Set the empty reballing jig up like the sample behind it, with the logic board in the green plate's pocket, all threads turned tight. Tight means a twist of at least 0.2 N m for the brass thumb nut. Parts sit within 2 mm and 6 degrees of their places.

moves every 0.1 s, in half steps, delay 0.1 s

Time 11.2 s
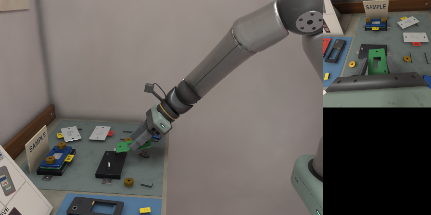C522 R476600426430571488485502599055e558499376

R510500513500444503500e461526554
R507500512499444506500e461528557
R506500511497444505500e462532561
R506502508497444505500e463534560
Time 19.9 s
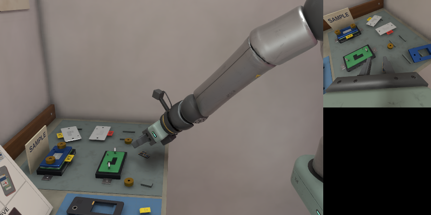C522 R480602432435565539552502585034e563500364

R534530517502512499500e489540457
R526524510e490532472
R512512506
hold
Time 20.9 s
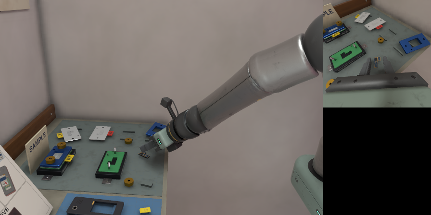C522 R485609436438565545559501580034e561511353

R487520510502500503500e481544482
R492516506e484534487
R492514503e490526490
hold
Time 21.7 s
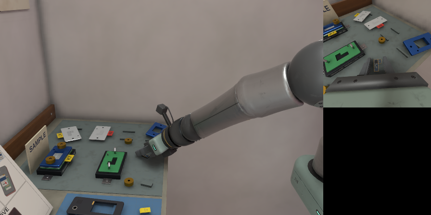C522 R482614438437563546559500581033e555522349

hold
hold
R500500500500500500493
R500500500500500500504
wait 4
R492484493e508490497
R483468488500498500500e514476502
R478470482502490499500
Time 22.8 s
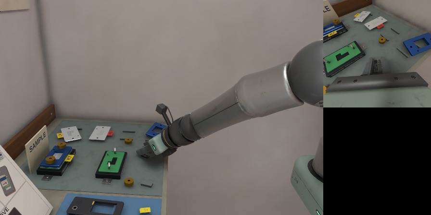C522 R482612437437563546559501581022e556521348

R478482479500478500500
R482490481500462500500
R488494489500448500500
R490496490500442500500
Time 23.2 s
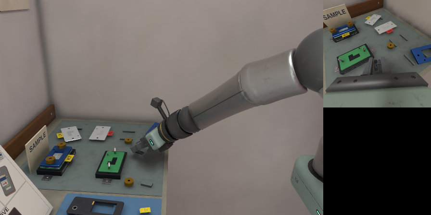C522 R477608433431563535545500589022e557517351

R488496489500442500500
R486498486498444501500
R485498484498444501500e463508557
R484498482500442500500e463514557
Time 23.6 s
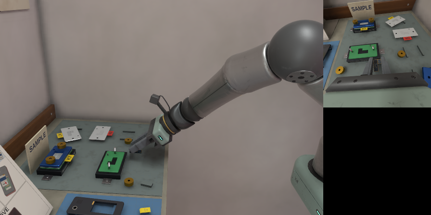C522 R474607430422563503503500600022e550516362

R485500481500442500500e463516557
R484498480499442498500e465520556
R482498481499444498500e467524554
R484500482500444500500e468528553
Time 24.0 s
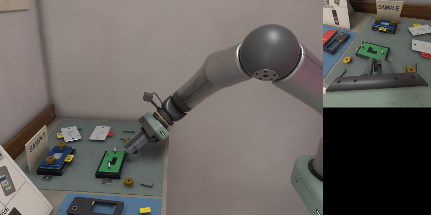C522 R471606426429563469460500592022e542520374

R484498482498442501500e471530554
R482498481500442500500e473534550
R482498481500444500500e474538548
R484498480498444501500e476540547
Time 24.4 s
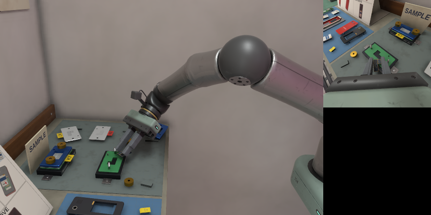C522 R467606422449563442425500566022e535527386

R485498481498444501500
R484500480500446500500e483530559
R484500482500448500500e490524564
R487496487500458500500e492520557
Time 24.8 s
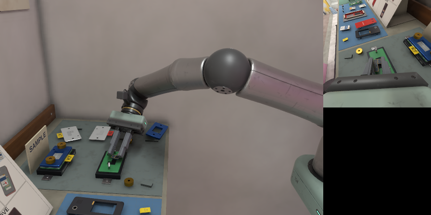C522 R464606417478563426404500528022e531535397

R491496492500470500500e496514544
R495498494498484501500e499508524
hold
hold
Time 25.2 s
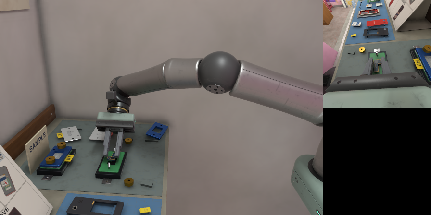C522 R462605416497563422400500504022e530538407

hold
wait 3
R497498500
hold
R500500500
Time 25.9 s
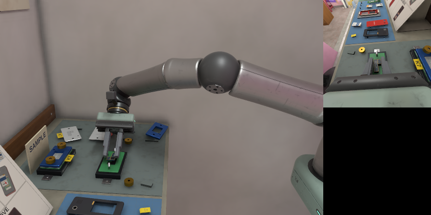C522 R461605415496563422400500505022e530538407

hold
hold
R501508502502502499500
R502518503
R501520502500502500500
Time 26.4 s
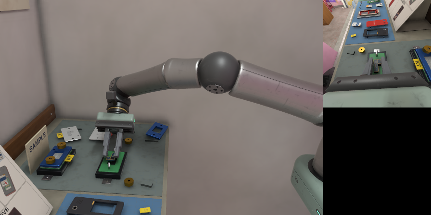C522 R461606416496563422400500505022e530538407

R500514500
R500508500
hold
hold
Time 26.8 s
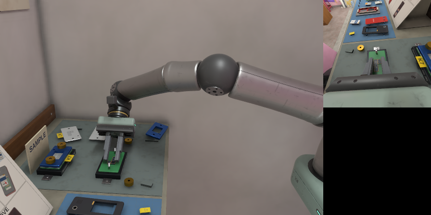C522 R462609416495563422400500506022e529540407

hold
R500500500500500500510
R500500500500500500509
hold
hold
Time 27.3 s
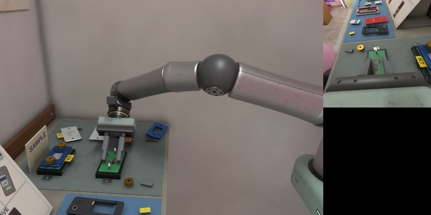C522 R462609416495563422400500506031e529540407

hold
hold
R492482509
R481466518500502500500
R474468525496518501500e509480534
